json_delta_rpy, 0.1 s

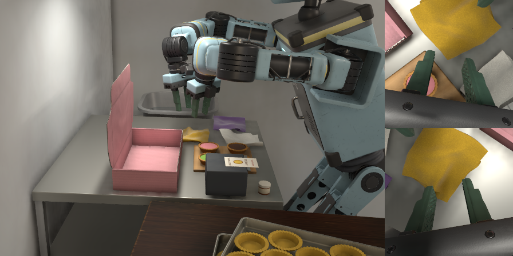R 497 -12 119, -16 8 -98, 74 67 -7, 35. L 440 47 118, 9 -20 -98, -74 -66 6, 37. Base. Camera 460 1451 580, 0 -94 -35, -100 -1 3

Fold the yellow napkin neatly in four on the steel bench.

{"right": {"position": {"x": -2.7, "y": -4.9, "z": 0.6}, "rotation": {"roll": 0.2, "pitch": 0.0, "yaw": -4.0}}, "left": {"position": {"x": 1.2, "y": -1.9, "z": 0.4}, "rotation": {"roll": 0.3, "pitch": -0.3, "yaw": -3.9}}}
